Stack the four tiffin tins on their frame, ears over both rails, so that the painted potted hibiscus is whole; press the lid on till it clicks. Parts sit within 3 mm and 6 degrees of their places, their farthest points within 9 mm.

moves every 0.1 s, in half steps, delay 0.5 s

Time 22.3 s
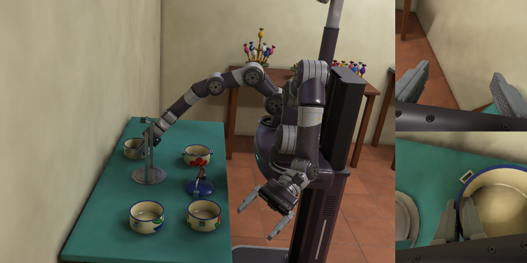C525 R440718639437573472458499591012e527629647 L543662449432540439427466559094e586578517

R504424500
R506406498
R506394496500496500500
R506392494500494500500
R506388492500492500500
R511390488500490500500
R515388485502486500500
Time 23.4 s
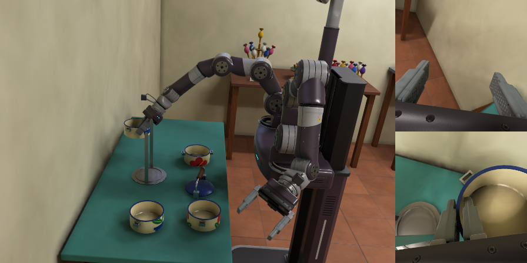C525 R441687637438572469455500589012e533604647 L543662449432540439427466559094e586578517

R552436424500468500500
R556460416500470500500
R556486416500472500500
R547504430500478500500
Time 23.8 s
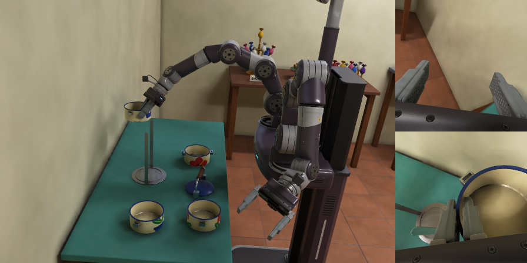C525 R444665632442572462445500583012e539591645 L543662449432540439427466559094e586578517

R536510448500486500500
R521508473
R508502492
R502498500500498500500
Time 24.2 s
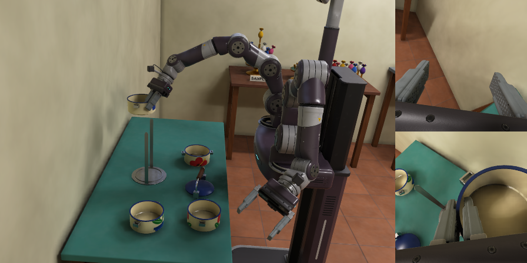C525 R454652617451572451429499570012e547583641 L543662449432540439427466559094e586578517

hold
hold
R509498478500500502500
R516498455502500504500
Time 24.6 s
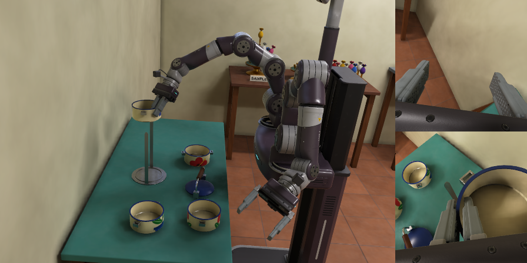C525 R461653605457573446422500562012e550582637 L543663449432540439427466559094e586578517

R521504443504500504500
R521512445504500504500
R512530466
R504544490
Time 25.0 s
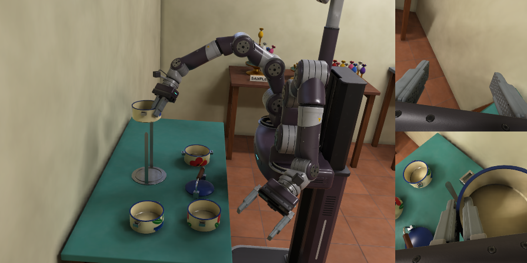C525 R461654605458573446421500561012e549582637 L543663449432540439427466559094e586578517

R502544502
R502534504
R502516504
hold
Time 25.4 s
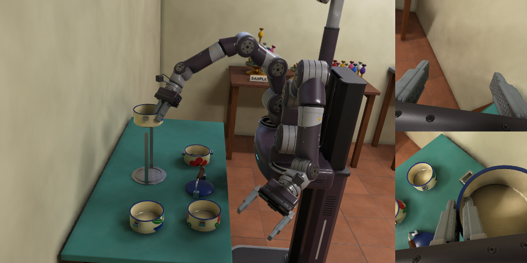C525 R464655594456573447421497561012e552581632 L543663449432540439427466559094e586578517

hold
hold
hold
hold
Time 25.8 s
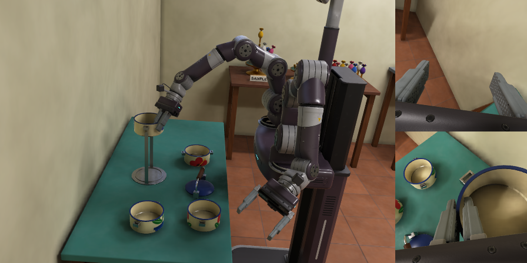C525 R465664592456573447421497561012e549585631 L543662449432540439427466559094e586578517

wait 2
R502500502
R502504502
R502508502
R502508502
R502508502e500510500
R502508502e502512500 Le500504504
R502506502
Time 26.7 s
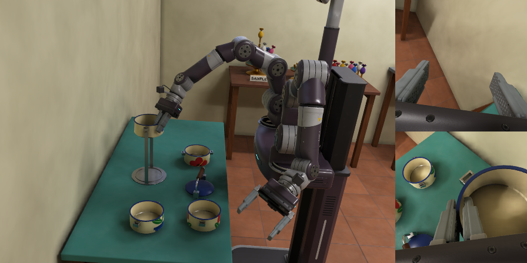C525 R465665592456573447421497561012e549585631 L543663449432540439427466559094e586578517

hold
hold
hold
R504520504
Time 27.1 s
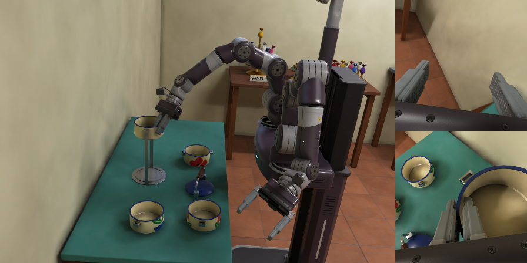C525 R465668592456573447421497561012e549587631 L543663449432540439427466559094e586578517

R504546504
R502570502
R502588502
R504600502
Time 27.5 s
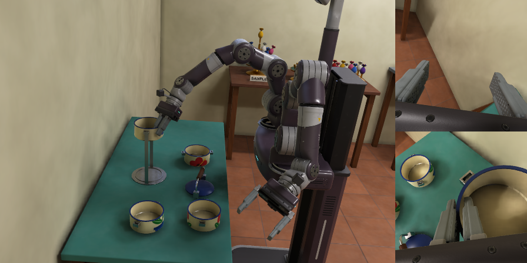C525 R465669592456573447421497561012e549588631 L543662449432540439427466559094e586578517

R504602502
R502596502
R502586502
R502572502
